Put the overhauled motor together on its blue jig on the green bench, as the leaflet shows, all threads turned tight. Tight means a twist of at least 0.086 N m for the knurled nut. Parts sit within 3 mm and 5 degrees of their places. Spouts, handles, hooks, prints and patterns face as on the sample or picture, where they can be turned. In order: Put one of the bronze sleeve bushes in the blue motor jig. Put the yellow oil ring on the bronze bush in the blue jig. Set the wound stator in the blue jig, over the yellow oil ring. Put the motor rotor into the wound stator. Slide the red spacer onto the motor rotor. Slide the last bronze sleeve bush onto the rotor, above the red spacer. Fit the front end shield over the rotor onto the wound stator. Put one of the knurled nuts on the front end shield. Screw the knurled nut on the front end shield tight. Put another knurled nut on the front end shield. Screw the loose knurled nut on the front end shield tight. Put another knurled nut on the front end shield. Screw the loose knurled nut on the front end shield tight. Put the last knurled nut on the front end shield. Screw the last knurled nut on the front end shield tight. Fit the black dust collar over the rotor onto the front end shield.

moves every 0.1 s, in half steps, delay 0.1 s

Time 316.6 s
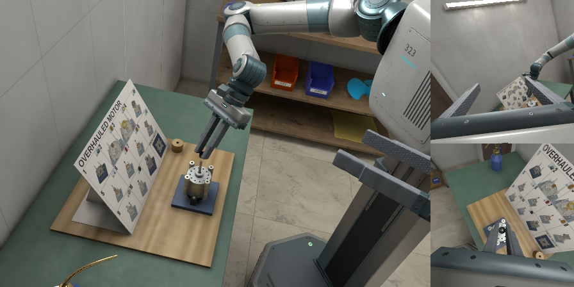C543 R515691442463587467433500575019e541637550 L568597363425507565565527572128e634675317

R502504500
hold
hold
hold
hold
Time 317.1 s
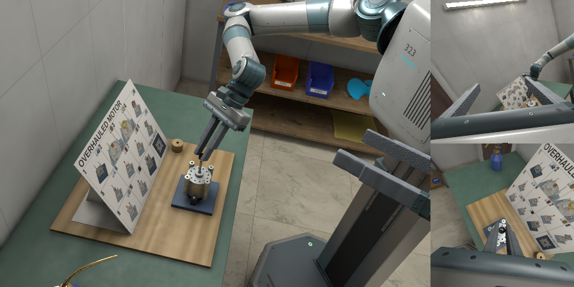C543 R515692442462587467433500575019e542638549 L568597363425507565565527572128e634675317

R502502500
R502508500
R502512500
R500512502
R500512502
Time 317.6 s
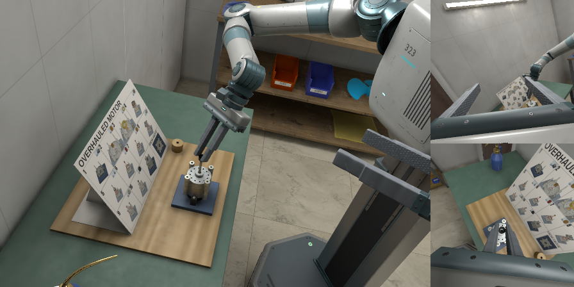C543 R515693442462587467433500575019e542638549 L568597363425507565565527572128e634675317

R502512502
R502512500
R502512500
R502512500
